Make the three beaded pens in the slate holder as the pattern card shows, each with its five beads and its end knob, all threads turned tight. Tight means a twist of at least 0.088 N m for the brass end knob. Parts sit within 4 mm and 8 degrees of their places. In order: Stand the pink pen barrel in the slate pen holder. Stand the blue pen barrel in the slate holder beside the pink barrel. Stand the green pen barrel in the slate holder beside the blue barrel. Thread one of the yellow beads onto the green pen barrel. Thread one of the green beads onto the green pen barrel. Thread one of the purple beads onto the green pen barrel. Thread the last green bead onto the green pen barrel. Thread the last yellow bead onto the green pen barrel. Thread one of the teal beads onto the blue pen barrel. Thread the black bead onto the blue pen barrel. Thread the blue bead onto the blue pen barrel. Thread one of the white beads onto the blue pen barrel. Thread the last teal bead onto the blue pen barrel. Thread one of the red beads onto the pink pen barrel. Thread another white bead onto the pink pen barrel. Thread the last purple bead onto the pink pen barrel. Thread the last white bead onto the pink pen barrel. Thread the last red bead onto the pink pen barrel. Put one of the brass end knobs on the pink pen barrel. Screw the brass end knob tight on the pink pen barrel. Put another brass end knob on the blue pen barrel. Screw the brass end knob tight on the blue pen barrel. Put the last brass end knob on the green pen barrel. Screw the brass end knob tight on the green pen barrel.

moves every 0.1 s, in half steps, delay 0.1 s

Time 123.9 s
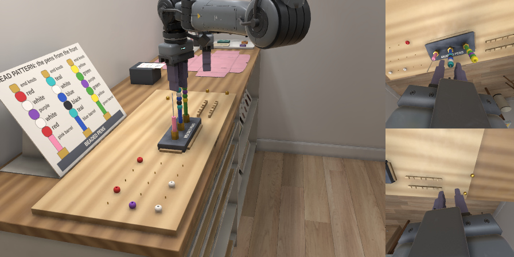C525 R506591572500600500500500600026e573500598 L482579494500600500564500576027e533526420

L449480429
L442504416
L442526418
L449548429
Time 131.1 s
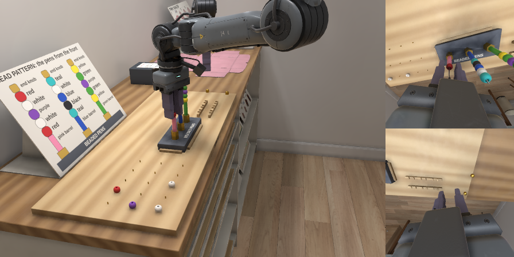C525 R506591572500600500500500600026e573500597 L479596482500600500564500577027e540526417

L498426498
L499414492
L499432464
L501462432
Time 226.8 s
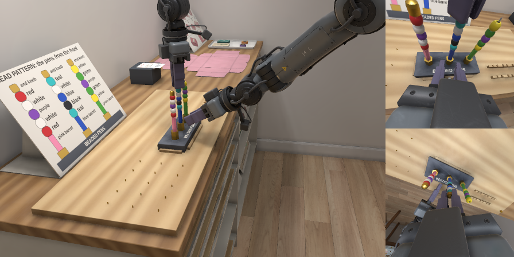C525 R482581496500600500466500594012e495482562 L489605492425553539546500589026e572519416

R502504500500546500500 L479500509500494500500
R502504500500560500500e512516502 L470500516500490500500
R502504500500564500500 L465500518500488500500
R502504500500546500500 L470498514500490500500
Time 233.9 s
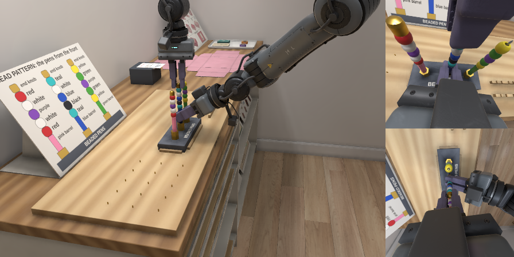C525 R482581496500600500595500469013e490475559 L480605497421552530536500593011e567520427

R502500500500604500500
R502500500500604500500
R502502500500604500500
R502502500500604500500
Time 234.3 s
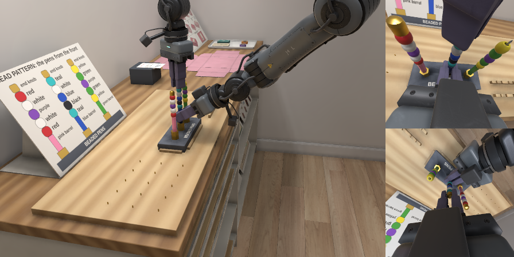C525 R482581496500600500543500410013e495482562 L480605497420552530536501593011e567520427

R502500500500602500500
R502500500500602500500
R502500498500604498500e510514501
R502502498500604498500e502504500
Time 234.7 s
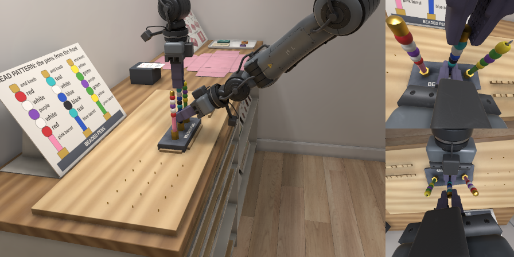C525 R482581496500600500465500406013e499488563 L480605497420552531536500593010e567520426

R500500498500602500500e502502500
R502500498500604500500e502502500
R500500500500604500500e498496500
R500500500500604500500e500500500
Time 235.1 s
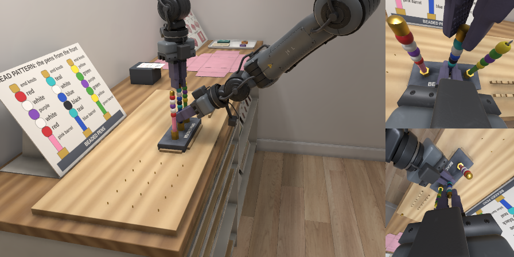C525 R483581496500600500408500460013e499488563 L480605497420552531536500593010e567520426

R500500500500604500500e498498500
R500500498500604500500e502502500
R500500498500604500500e500500500
R500500498500604500500e498498502
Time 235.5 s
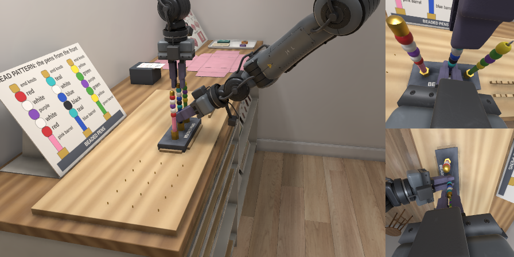C525 R483581496500600500408500538013e499488563 L480605497421552531536500593010e567520426

R500500500500604500500e500500502
R500500500500602502500e498496502
R500500500500604502500e504502502
R498500500500604500500
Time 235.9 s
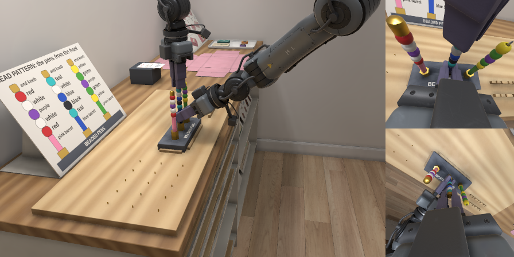C525 R483581496500600500463500593013e499488563 L480605497421553531536500593010e567520426

R500500500500590500500
R500500500500550500500
R500500500500516500500
hold
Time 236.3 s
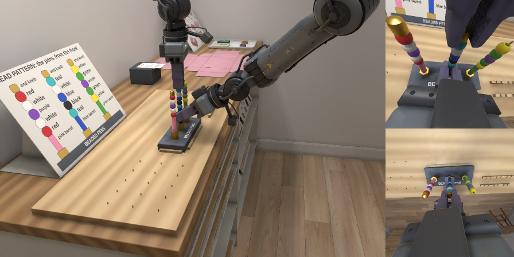C525 R483581496500600500515500599013e502492563 L480605497421553531536500593010e567520426

hold
hold
R500500500500498500511
hold
hold
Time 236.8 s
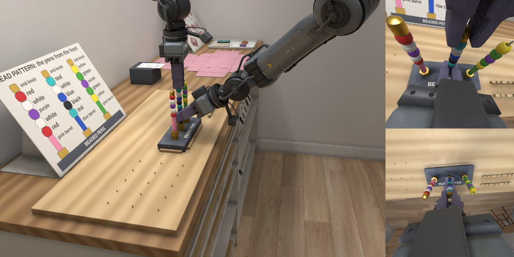C525 R483581496500600500515500599013e502492563 L480605497421553531536500593010e567520426

hold
hold
hold
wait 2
R500500500500496500500
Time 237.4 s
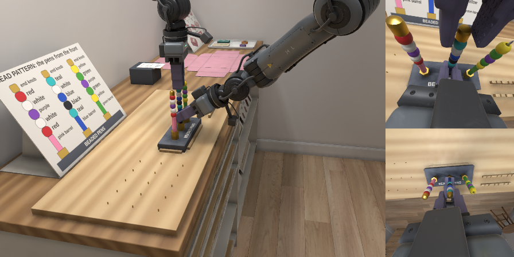C525 R483581496500600500515500599024e502492563 L480605497421553531536500593010e567520427

R500500500500460500500e488486500
R500500500500420500500
R500500502500400500500
R500500500500396500500e478470497
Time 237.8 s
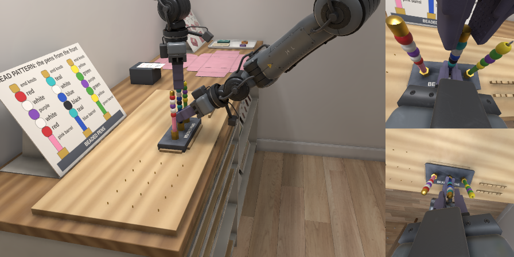C525 R483581496500600500474500596024e499488563 L480605497421553531536500593010e567520426

R500500500500396500500
R500500500500396500500
R500500500500396500500e479468491
R500500500500396500500
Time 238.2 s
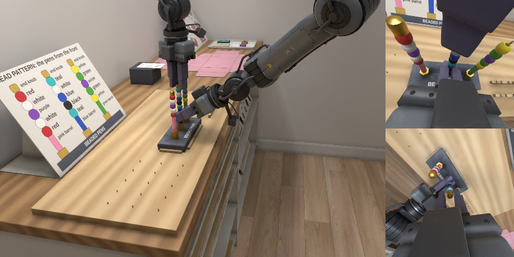C525 R483582496500600500412500547024e494481562 L480605497421553531536500593010e567520426

R500498500500398500500
R502500500500398498500e478466485
R500500500500396500500
R498498500500396500500
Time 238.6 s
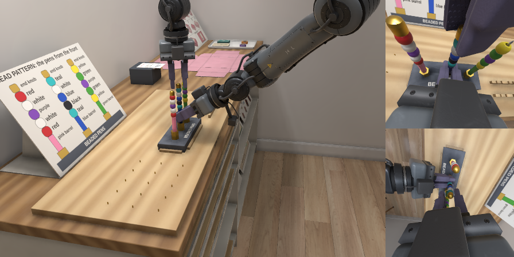C525 R483582496500600500405500470024e489473559 L480605497421553531536500593010e567520426

R500500500500396500500e480462479
R500500500500396500500
R500500500500398500500
R500500500500398500500e491480489
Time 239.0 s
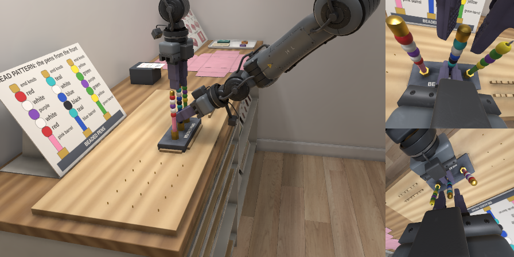C525 R483582496500600500456500410024e485466554 L480605497421553531536500593010e567520426

R500500500500396500500e495488493
R500500500500396500500e497494494
R500498500500396500500e500500500
R500500500500396500500e502504502
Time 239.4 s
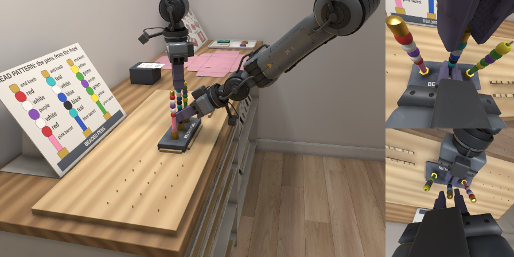C525 R483581496500600500534500406024e484464553 L480605497421553531536500593010e567520426

R500500500500396500500e500498500
R500500500500398500500e500498502
R500500500500398500500e500502500
R502500500500396500500e500500500
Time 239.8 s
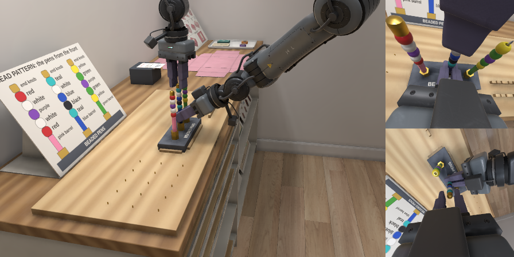C525 R483582496500600500591500459024e484464553 L480605497421553531536500593010e567520426

R500500500500396500500e500500500
R500500500500396500500e500502498
R500500500500396500500e497492494
R500500500500402500500
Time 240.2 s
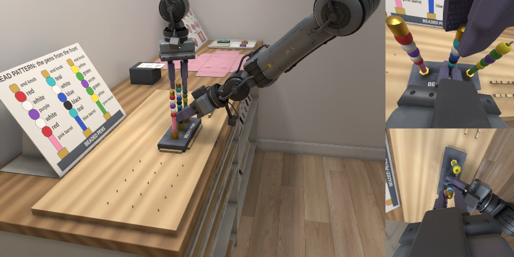C525 R483581496500600500593500537024e484463552 L480605497421553531536500593010e567520426

R500500500500436500500
hold
hold
R500500500500500500485
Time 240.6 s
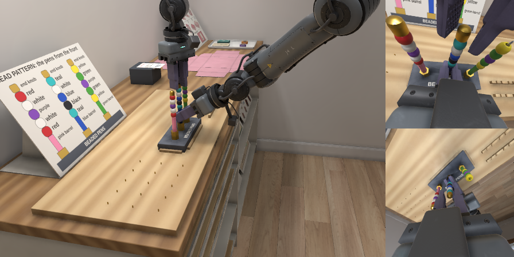C525 R483581496500600500572500570024e483461550 L480605497421553531536500593010e567520426

hold
hold
hold
hold
hold
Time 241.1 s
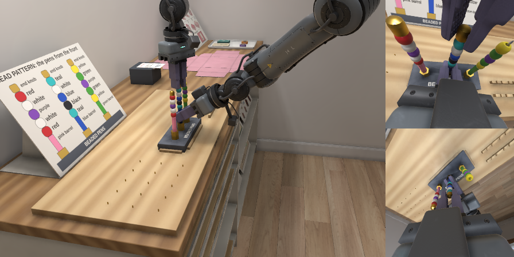C525 R483581496500600500572500570013e483461550 L480605497421553531536500593010e567520426

R500500502500506500500
R500500502500540500495
R500500500500580498500
R500500500500600498500
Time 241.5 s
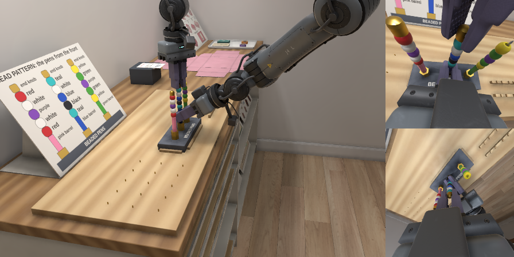C525 R483581496500600500590500543013e484464553 L480605497421553530536500593010e567520427

R500500500500604500500
R502500500500604500500
R502500500500604500500
R500500500500604500500
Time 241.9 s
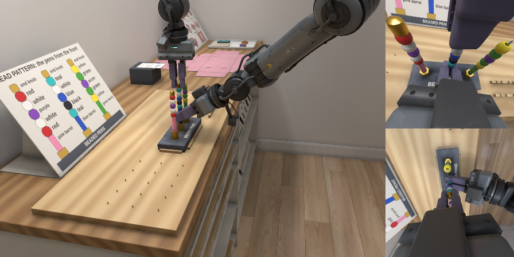C525 R483581496500600500594500465013e488472558 L480605497420552531536500593010e567520427

R500500500500602500500
R502500500500602500500
R502500500500604500500
R502502500500604500500
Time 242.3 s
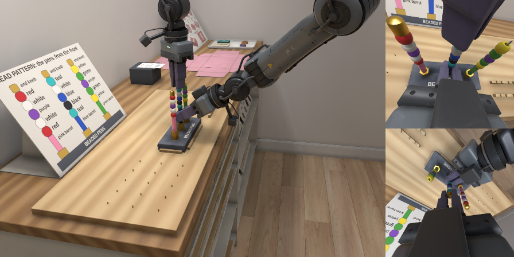C525 R483581496500600500540500408013e493480561 L480605497420552531536500593010e567520426

R500502500500604500500
R502500500500604500500
R502500500500604500500
R502500500500604500500e516522504
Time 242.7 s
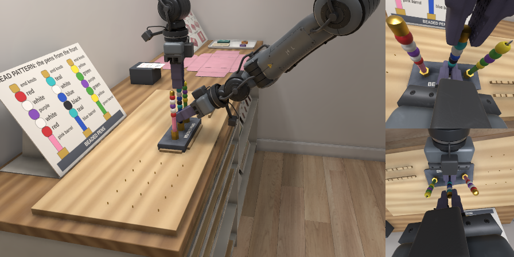C525 R483581496500600500461500408013e498487563 L480605497420552531536500593010e567520426

R500502498500602500500e504506501
R500500498500602500500e502504500
R500500500500604500500e500500500
R502500500498604500500e498498500
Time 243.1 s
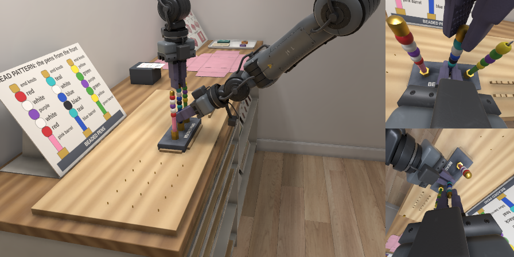C525 R483582496500600500407500464013e499488563 L480605497420552531536500593010e567520426

R500500500500602500500e500500500
R500500498500604500500e498498498
R500500498500604500500e502502500
R500500500500604500500e500500500
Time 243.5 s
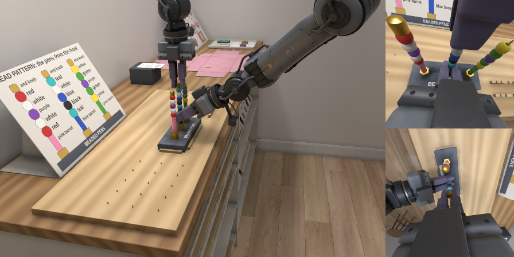C525 R483581496500600500409500542013e499488563 L480605497421552531536500593010e567520426

R500500500500604500500e502500502
R500500500500604500500e500498500
R500500500500604500500
R500500500500604500500e516520502
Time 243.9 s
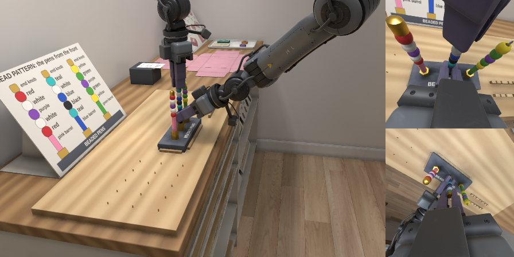C525 R483581496500600500467500594013e500489563 L480605497421553531536500593010e567520426

R500500500500598502500
R498500500500562502500
R500500500500522500500
hold
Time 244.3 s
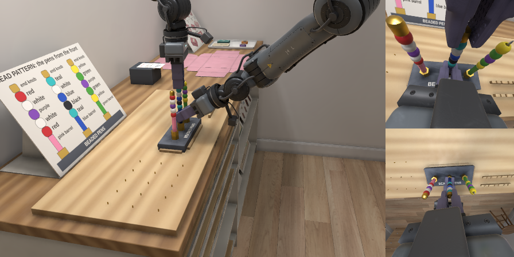C525 R483582496500600500515500599013e503493563 L480605497421553531536500593010e567520426

R500500500500500500500
hold
R500500500500500500511
hold
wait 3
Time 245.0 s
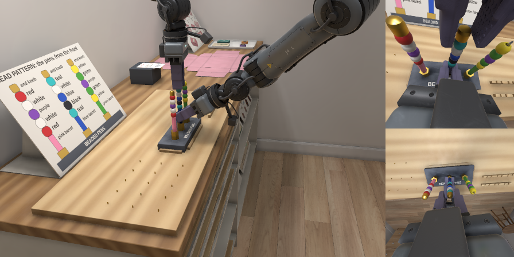C525 R483582496500600500515500599024e503493563 L480605497421553531536500593010e567520426

R500500500500468500500
R500500500500424500500
R500500500500402500500e476472499
R498500500500398500500
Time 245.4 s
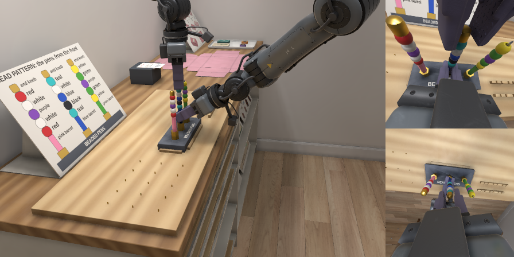C525 R483582496500600500477500597024e500489563 L480605497421553531536500593010e567520426

R498500500500398500500
R500498500500396500500
R500498500500396500500e477466493
R500500500500396500500
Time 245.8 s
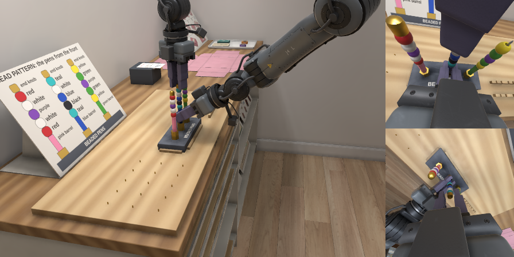C525 R483582496500600500414500551024e495483562 L480605497421553531536500593010e567520426

R500500500500396500500
R502500500500396500500e479466489
R500500500500396500500
R500500500500398500500
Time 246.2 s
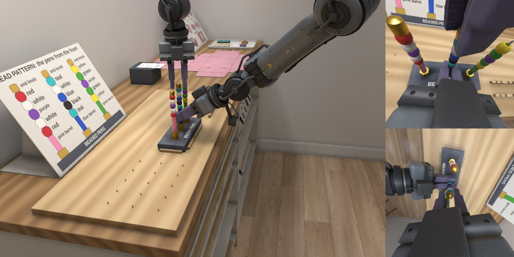C525 R483582496500600500404500473024e490475560 L480605497421553531536500593010e567520426

R500500500500396500500
R500500500500396500500e478460479
R500498500500398500500
R500498500500396500500
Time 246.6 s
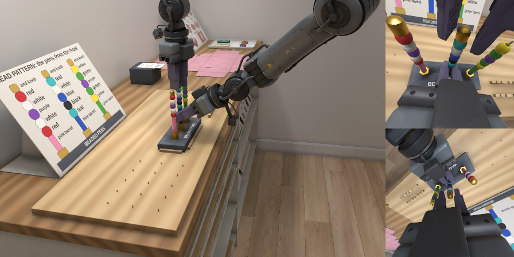C525 R483582496500600500452500412024e486467555 L480605497421553531536500593010e567520426

R500500500500396500500e490478485
R500500500500398500500e495490491
R500500500500396500500e499498496
R500500500500396500500e502504502
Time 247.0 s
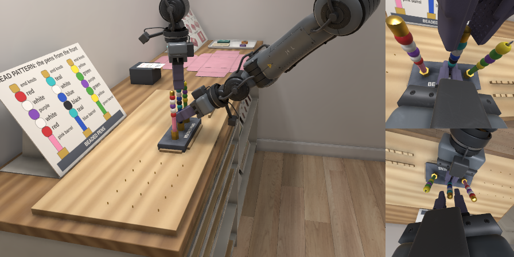C525 R483582496500600500530500405024e484464553 L480605497421553531536500593010e567520426

R500500500500396500500e500500500
R500500500500396500500e498496498
R500500500500396500500e500502498
R500500500500398500500e503506504
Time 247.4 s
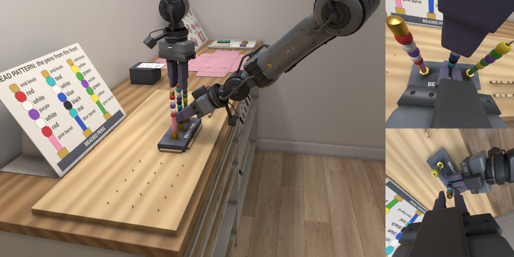C525 R483582496500600500590500456024e484464553 L480605497421553531536500593010e567520426

R500500500500398500500e500500500
R500500500500396500500e498496498
R500500500500396500500e500500500
R500500502500398500500e499496496
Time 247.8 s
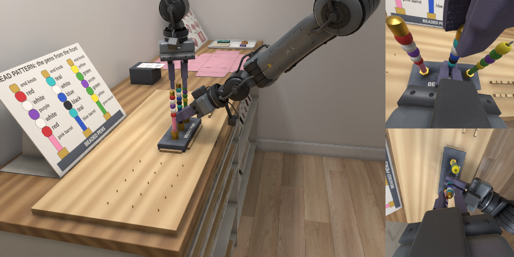C525 R483582496500600500594500533024e484464553 L480605497421553531536500593010e567520426

R500500500500428500500
R500500500500470500500
R500500500
R500500500500500500485
